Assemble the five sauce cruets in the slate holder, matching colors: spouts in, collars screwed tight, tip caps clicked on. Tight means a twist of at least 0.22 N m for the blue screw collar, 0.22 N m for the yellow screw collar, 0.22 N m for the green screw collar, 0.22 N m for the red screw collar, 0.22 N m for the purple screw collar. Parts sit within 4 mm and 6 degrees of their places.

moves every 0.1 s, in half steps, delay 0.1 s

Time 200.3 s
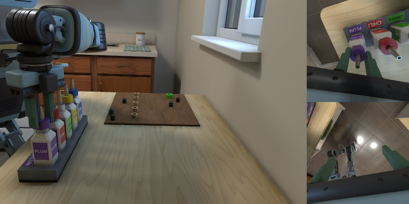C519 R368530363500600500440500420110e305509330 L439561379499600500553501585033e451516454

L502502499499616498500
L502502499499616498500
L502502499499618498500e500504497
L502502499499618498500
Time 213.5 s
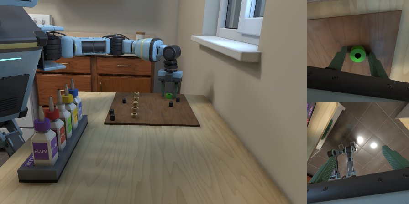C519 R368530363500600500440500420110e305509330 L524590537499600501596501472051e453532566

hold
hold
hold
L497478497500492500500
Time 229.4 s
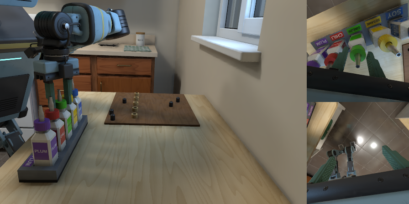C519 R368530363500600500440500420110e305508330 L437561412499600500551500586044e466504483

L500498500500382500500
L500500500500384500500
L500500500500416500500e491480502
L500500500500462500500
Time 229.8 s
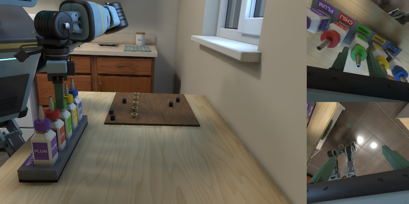C519 R368530363500600500440500420110e305508330 L437560412499600500456500590044e464499484

hold
hold
L500500500500500500475
hold
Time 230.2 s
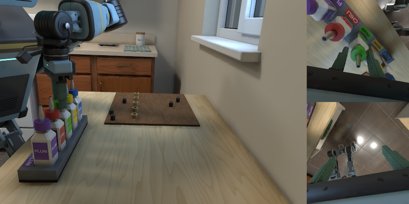C519 R368530363500600500440500420110e305508330 L437560412499600500441500581044e463498484

hold
hold
L500500500500512500500
L500500500500554500500
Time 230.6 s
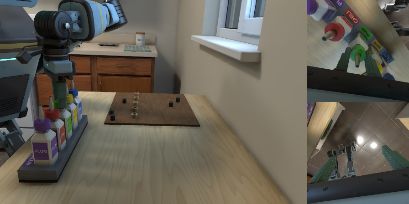C519 R368530363500600500440500420110e305508330 L437560412499600500441500581033e463498484

L500500500500594500500e510522500
L500500500500612500500
L500502500500616500500e507522496
L502502499500616500500
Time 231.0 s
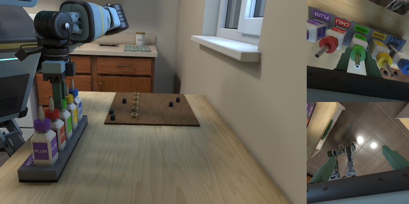C519 R368530363500600500440500420110e305508330 L437560412499600500497500600033e465502484

L500502500500616500500
L500502500499618498500e507520499
L500502500499618498500
L499502498500618500500
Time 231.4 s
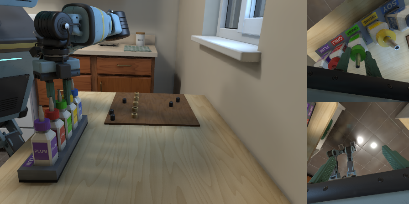C519 R368530363500600500440500420110e305508330 L437561412499600501567500574033e466507483

L500502497500618500500e503518495
L499502498499618498500
L500502500497616500500
L500502500498618501500e503516497
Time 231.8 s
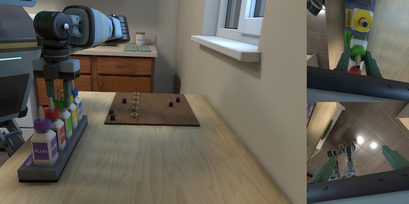C519 R368530363500600500440500420110e305508330 L437561412499600501599501484033e467511482

L499502498500618500500
L499502498499618498500
L500502500497616500500e504516502
L500502500498616501500
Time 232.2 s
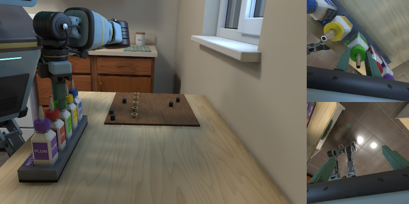C519 R368530363500600500440500420110e305508330 L437561412500600501559501419033e468515481

L500502500498618501500
L500502500497618500500e503514500
L500502500497618500500
L500502500498616501500e502512499
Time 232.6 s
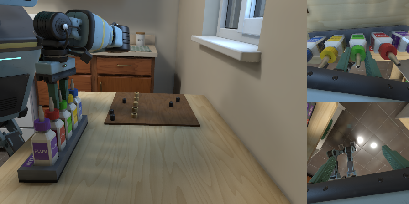C519 R368530363500600500440500420110e305508330 L437561412500600501465501406033e468518481

L500502500498604501500
L499502498498562501500
L499502498498522501500
hold
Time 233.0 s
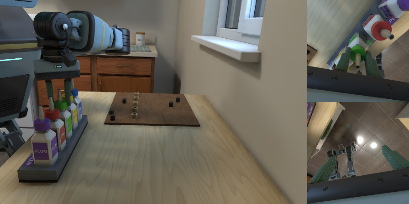C519 R368530363500600500440500420110e305508330 L437561412500600501413501451033e468520480

hold
L500502500498500501511
hold
hold
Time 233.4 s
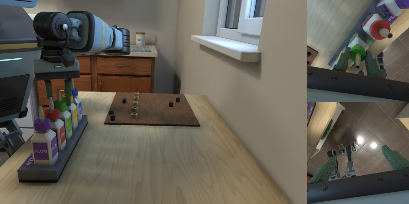C519 R368530363500600500440500420110e305508330 L437561412500600500412500453042e469521480

L500500500
L500500500500488500500
L500500500500446500500e500490503
L499500498500406500500
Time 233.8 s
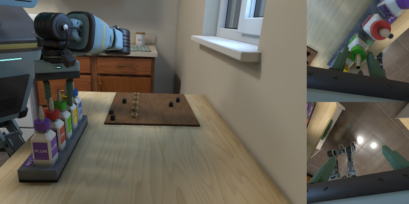C519 R368530363500600500440500420110e305508330 L437561412500600500414500450044e469521481

L499500498501388502500
L499500498501384502500e500486500
L500498500500382500500
L500498500502382499500e497480503
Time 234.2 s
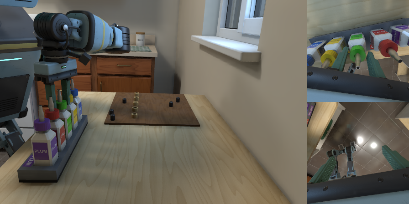C519 R368530363500600500440500420110e305508330 L437561412499600500474500404044e468518481

L500500500501384502500
L502500499500382500500
L502500499500382500500e497482503
L500500500501384502500
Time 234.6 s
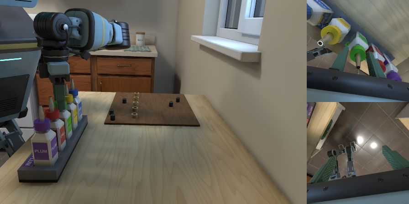C519 R368530363500600500440500420110e305508330 L437561412500600500558501419044e468515482

L500498500501384502500e496480501
L502500499500382500500
L500500500500382500500e495478504
L500500500501382502500
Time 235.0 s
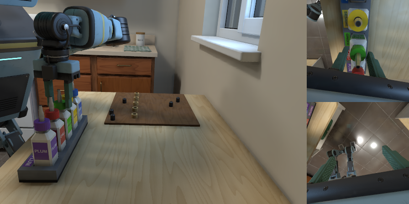C519 R368530363500600500440500420110e305508330 L437561411499600500600501493044e467511482

L501498502501384502500
L501500502500384500500e494476505
L500500500500382500500
L500498500500382500500
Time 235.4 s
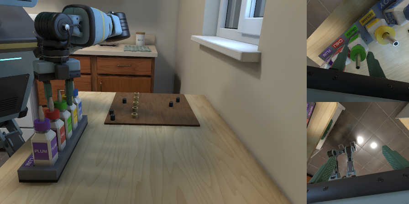C519 R368530363500600500440500420110e305508330 L437561412499600500576501565044e466506483

L500500500501384502500e493476504
L500500500500384500500
L500500500500384500500
L500500500500396500500e491478502
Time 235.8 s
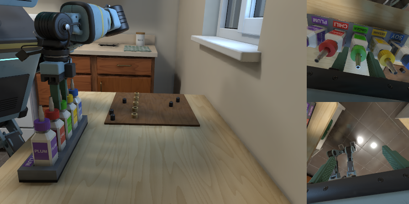C519 R368530363500600500440500420110e305508330 L437561412499600500487500599044e464501484

L500500500500438500500
L500500500500478500500
hold
hold
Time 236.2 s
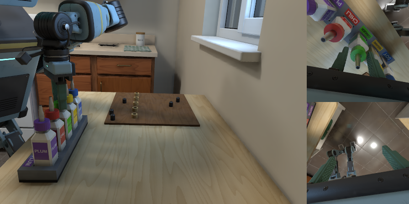C519 R368530363500600500440500420110e305508330 L437561412500600500441500581044e463498484

L500500500500502500475
hold
L500500500500500500500
hold
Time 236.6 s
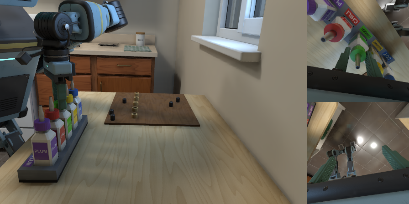C519 R368530363500600500440500420110e305508330 L437561412500600500442500581035e463498484

L500500500500510500500
L500500500500552500500
L500500500500594500500e510520502
L500500500500614500500
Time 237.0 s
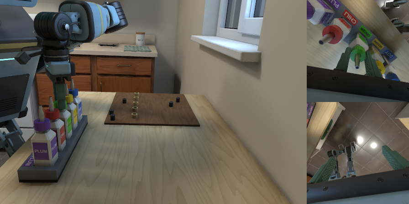C519 R368530363500600500440500420110e305508330 L437561412500600500448500585033e464500484

L500500500500616500500e509524498
L500500500500616500500
L500500500500618500500e506520498
L500500500500618500500
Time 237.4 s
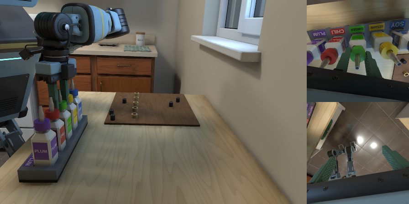C519 R368530363500600500440500420110e305508330 L437561412499600500539500592033e466505483

L500500500499618498500
L500500500499618498500e505520496
L500502500500618500500
L500502500500618500500e503514497
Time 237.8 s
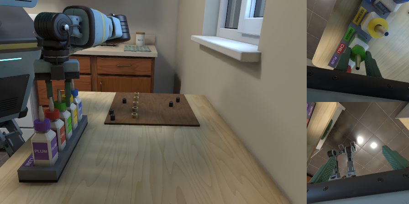C519 R368530363500600500440500420110e305508330 L437561412499600500592501538033e467510483

L500502500500616500500
L500502500499616498500
L500502500499618498500e502514496
L500502500499618498500
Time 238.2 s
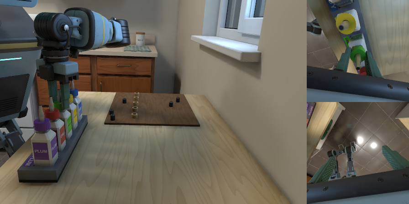C519 R368530363500600500440500420110e305508330 L437561412499600501583501444033e468514482

L502502499497618500500
L502502499498618501500e503516500
L502502499499618498500
L499502498497618500500
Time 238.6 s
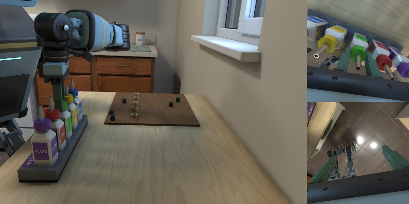C519 R368530363500600500440500420110e305508330 L437561412499600501508501400033e468517481

L499502498497616500500e502512499
L500502500497616500500
L500502500498604501500
L500502500498564501500
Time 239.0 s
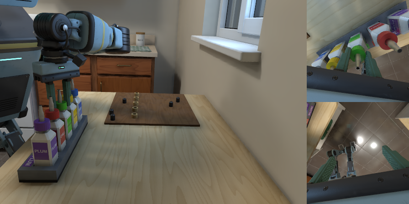C519 R368530363500600500440500420110e305508330 L437562412500600501437501423033e468520481

hold
L500502500500506500500
hold
L500502500500502500511
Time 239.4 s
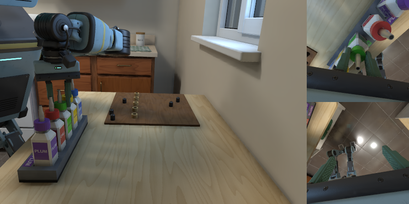C519 R368530363500600500440500420110e305508330 L437562412500600500413500451033e469521481

hold
hold
hold
hold
hold
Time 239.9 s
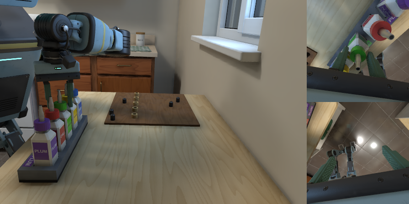C519 R368530363500600500440500420110e305508330 L437562412500600500412500452044e469522481

L500480500e497480500
L500456500
L502426506e491444505
L510412518e492432522
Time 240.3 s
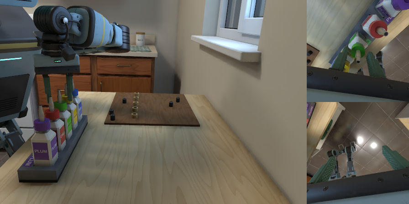C519 R368530363500600500440500420110e305508330 L437556412500600500412500452044e468518481

L529432548e502438556
L546468578e514466587
L556500594e522498606
L557520598e521522604
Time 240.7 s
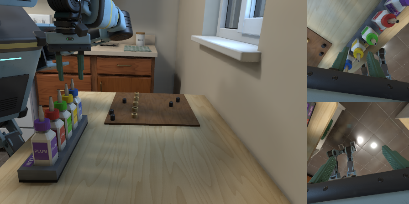C519 R368530363500600500440500420110e305508330 L445544424500600500412500452044e469506492

L557528598e515530607
L559530597500500500490e507532606
L559532597e498532605
L553542593
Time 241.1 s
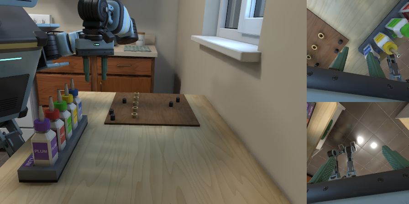C519 R368530363500600500440500420110e305508330 L458550445500600499412500452037e472512516

L543566574
L530590553
L520602530
L511602517502500499500e495534522
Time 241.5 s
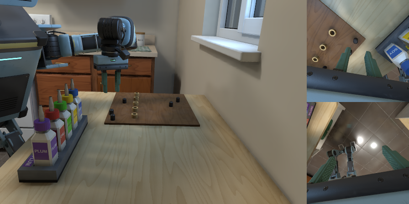C519 R368530363500600500440500420110e305508330 L466566460500600499412499452034e471522535

L504582507
L501554504
L500528500
hold
